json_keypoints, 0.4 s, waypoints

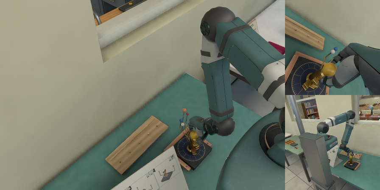R 358 -95 151, 0 0 -100, 94 -35 0, 25, tips 17 18 124, 14 72 125, 6 45 70. Base. Camera 94 458 1062, 49 -46 -74, -71 -71 -3
{"arm": {"points": [358.0, -94.8, 270.6, 336.8, -86.7, 150.7, 379.0, -102.5, 150.6], "thumb": [17.2, 18.2, 124.4], "index": [14.3, 71.7, 125.4], "middle": [6.5, 44.8, 70.0]}, "base": [0.0, 0.0, 0.000]}

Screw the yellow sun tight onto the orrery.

{"arm": {"points": [358.1, -95.0, 270.7, 341.2, -88.6, 150.8, 374.6, -101.1, 150.7], "thumb": [-5.4, 25.2, 124.5], "index": [35.0, 65.0, 125.6], "middle": [6.4, 44.8, 70.1]}, "base": [0.2, 0.0, 0.000]}
